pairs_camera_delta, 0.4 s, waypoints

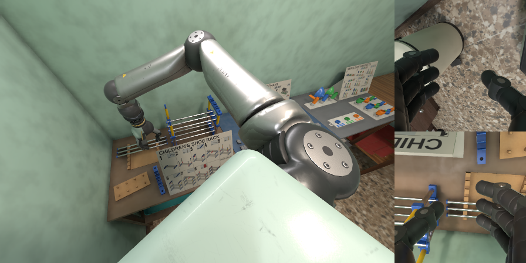R -234 52 671, 7 60 80, -90 38 -21, 37, tips 0 -28 145, 23 27 147, 0 27 146, -23 27 146. L -76 1045 566, 2 89 46, 25 -45 86, 50, tips 0 34 145, 23 -33 147, 0 -33 147, -23 -33 147. Base. Head -41 52. Camera 1616, 0 -62 -78

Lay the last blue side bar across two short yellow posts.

R: position x=-48 y=+85 z=+41 rotation rx=+0.2 ry=-0.1 rz=-1.0 thumb thumb_x=+0 thumb_y=+0 thumb_z=+0 index index_x=+0 index_y=+0 index_z=+0 middle middle_x=+0 middle_y=+0 middle_z=+0 ring ring_x=+0 ring_y=+0 ring_z=+0 | L: position x=+0 y=+0 z=+0 grip=+1 thumb thumb_x=+0 thumb_y=+0 thumb_z=+0 index index_x=+0 index_y=+0 index_z=+0 middle middle_x=+0 middle_y=+0 middle_z=+0 ring ring_x=+0 ring_y=+0 ring_z=+0 | base forward=+0 left=+0 turn_left=+0.0 | head pan=+0.1 tilt=+0.0
